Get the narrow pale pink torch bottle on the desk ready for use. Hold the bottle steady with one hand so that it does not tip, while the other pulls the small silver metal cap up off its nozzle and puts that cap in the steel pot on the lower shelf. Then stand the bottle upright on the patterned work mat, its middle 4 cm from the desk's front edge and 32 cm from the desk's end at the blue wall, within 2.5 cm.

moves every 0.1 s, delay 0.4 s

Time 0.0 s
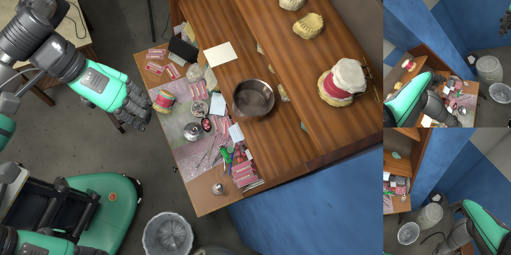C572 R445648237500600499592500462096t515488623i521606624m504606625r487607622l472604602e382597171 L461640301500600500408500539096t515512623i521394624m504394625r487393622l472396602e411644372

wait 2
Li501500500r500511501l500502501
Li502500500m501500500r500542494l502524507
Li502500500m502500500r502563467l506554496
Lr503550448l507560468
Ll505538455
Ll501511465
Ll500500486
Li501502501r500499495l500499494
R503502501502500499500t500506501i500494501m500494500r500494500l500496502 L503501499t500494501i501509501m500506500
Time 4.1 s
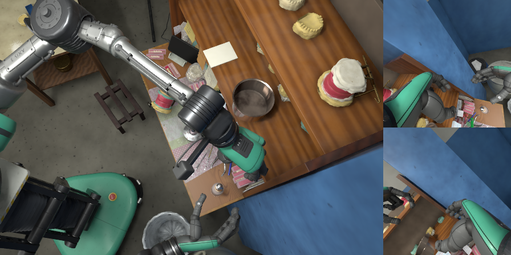C572 R518688258538503592592500462072t515504625i521590626m504590625r488591622l473593608e401679189 L526659276500600501412500547043t514482624i523424625m506424625r490460566l479461559e439619340

hold
L500500500
R499501500 L500501500
R499504500e501501498 L500504500e500503500
R500508500e502505497 L499508500e500506500
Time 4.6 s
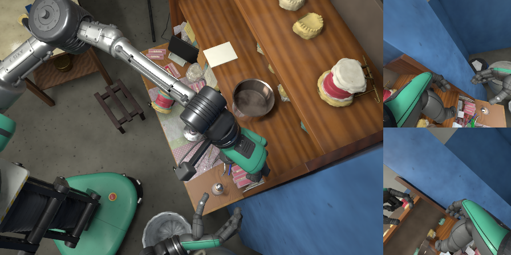C572 R519688258539500592592500461072t515504625i521590626m504590625r488591622l473593608e401680192 L527659276500600501412500547043t514482624i523424625m506424625r490460566l479461559e439618339

R501512500e502511497 L499512500e499510499
R500516500e501518497 L500515499e500514499
R500518500e501522497 L501519500e500518499
R500522500e501525498 L501522500e500521500
R500527500e501526498 L500526500e501522501
R500528500e501526499 L500528500e501522501
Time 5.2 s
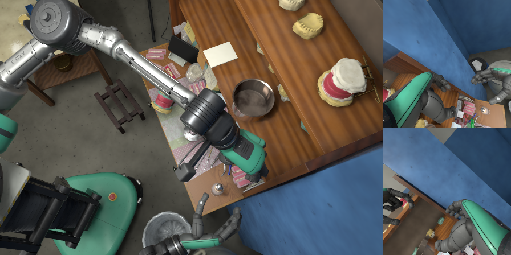C572 R519691258539500592592500461072t515503625i521590626m504590625r488591622l473593608e401682192 L527661276500600501412500547043t514482624i523424625m506424625r490460566l479461559e439620339

R500525500e501525498 L500525500e501522501
R500522500501500501500e501526497 L500522500e501521501
R500520500e501526496 L500520500e501521501
R500522499e501527496 L499521499500500501500e502522501
R500523499e501527497 L499522499e502522501
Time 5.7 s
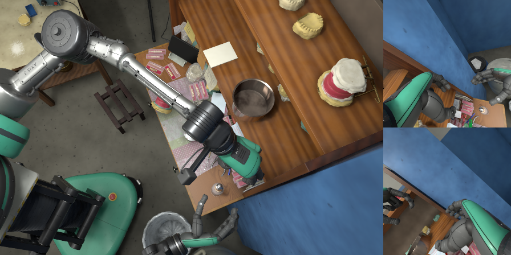C572 R519704258539500592592500461072t515503625i521590626m504590625r488591622l473593608e401695191 L527675276500600501412500547043t514482624i523424625m506424625r490460566l479461559e439630339

R500522500e501527497 L500522500e502521501
R500520500e501527497 L501521500e501521502
R500520500e501528496 L500520500e502522502
R500522500e501529497 L500522500e502523502
R500523501e501530497 L500522500e502523502
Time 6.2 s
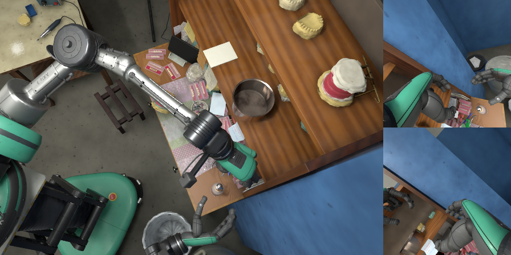C572 R519716258539500592592501461072t515503625i521590626m504590625r488591622l473593608e402708189 L527686276499600501412499547043t514482624i523424625m506424625r490460566l479461559e440642340

R500524501e501531497 L500524500e502523502
R500523500e501532497 L500523500e502524502
R499523500e500532497 L500524500e503525502
R499521500e500530497 L500520500e503523502
R500520500500500500500e501529497 L499520500e502522502
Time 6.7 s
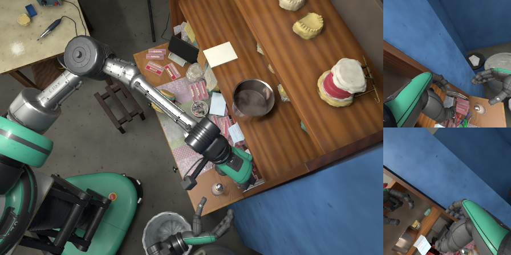C572 R519727258539500592592501461072t515503625i521590626m504590625r488591622l473593608e402722188 L527698276499600500412499547043t514482624i523424625m506424625r490460566l479461559e441653341

R500521500e501530497 L500521500e503523502
R500523500e501532498 L500523499e503524502
R500523500e500533498 L500523499e503525502
R500522500e501534498 L500522500e503525502
R500523500e501535499 L500523500e504527502
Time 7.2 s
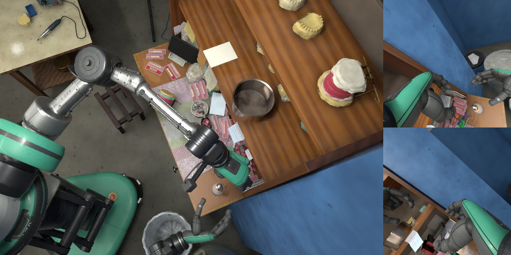C572 R519738258539500592592501461072t515503625i521590626m504590625r488591622l473593608e403738187 L527709276500600501412499547043t514482624i523424625m506424625r490460566l479461559e442665342

R499523500e500535500 L500522500e504527503
R499522500e500534500 L500522500500500501500e504527503
R500520500e501533500 L500521500e503525502
R500521501e501534500 L499521500e503526502
R500521500e501535501 L499521500e503528503
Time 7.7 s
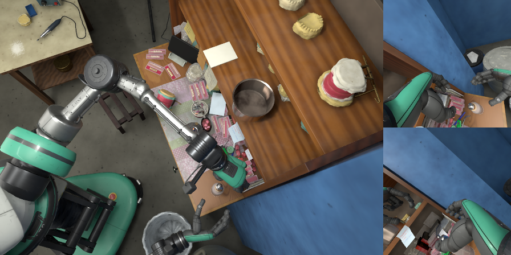C572 R519750258539500592592501461072t515503625i521590626m504590625r488591622l473593608e403755186 L528720276500600501412499547043t514482624i523424625m506424625r490460566l479461559e443677344

R499522500e501535501 L500521500e503529503
R499520500e501535501 L500520500e503528503
R499520501e502535501 L499520500e503528503
R500518501e502535502 L499519500500500500500e503528503
R500516500e503535502 L499516500e503528502
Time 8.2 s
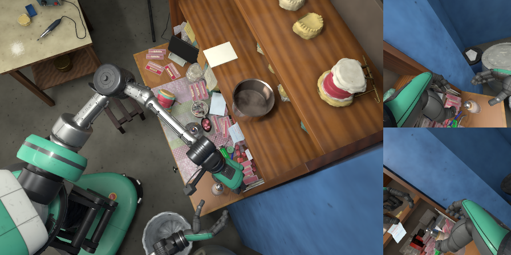C572 R519761258539500592592501461072t515504625i521590626m504590625r488591622l473593608e403772186 L527732276499600501412499547043t514482624i523424625m506424625r490460566l479461559e445691345

R499511500e503529502 L499511500e502524502
R499506500e502520502 L499506500500500500500e501515501
R499501501500499499500e501508502 L499501500500500499500e499505501
R499500501e500502501 L498499500e499499500
R499500500e499499500
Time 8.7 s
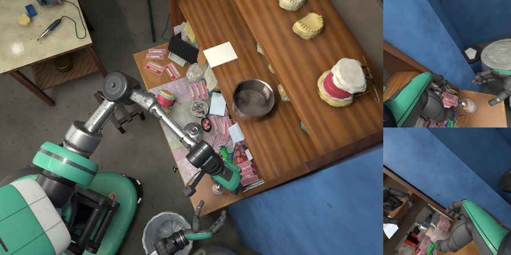C572 R519771258539500592592501461072t515503625i521590626m504590625r488591622l473593608e404790186 L527741276499600500412499547043t514482624i523424625m506424625r490460566l479461559e447705347

Re499500499 L500502500
hold
hold
R501503508e502498504 L498508500
R503505516e505496508 L496515500
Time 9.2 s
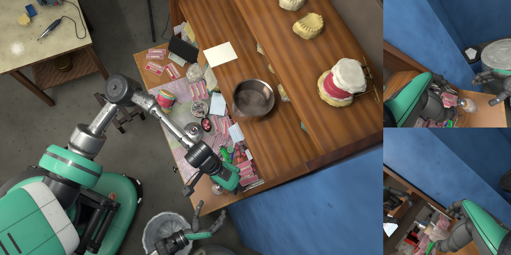C572 R519772258539500592592500461072t515503625i521590626m504590625r488591622l473593608e405795187 L527742276500600500412500547043t514482624i523424625m506424625r490460566l479461559e447709347

R506507526e509494515 L496524500
R509509530e510494522 L498527500t501499500i500502500m500501500
R510507528 L499525500t501495500m500502500r500500499
R508505523t500502500i500498500m500497500r500497500l500494501 L500520500t500499500m500501500
R506502517t500504500i500496500m500495500r500495500 L500515500
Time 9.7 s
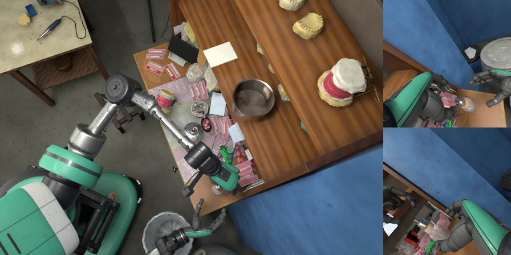C572 R520773261539500592592500461072t515503625i521590626m504590625r488591622l473593608e406794188 L526745276500600501412500547043t514482624i523424625m506424625r490460566l479461559e446710348

R505501513i500496500m500495500r500495500 L499513499
R504500508t500504500i500496500 L499509499t500501500
Ri500499500m500499500
R500500500t500508500i500496500m500498500
Rt500503500m500497500r500497500l500498500 Lt500498500i500502500m500503500
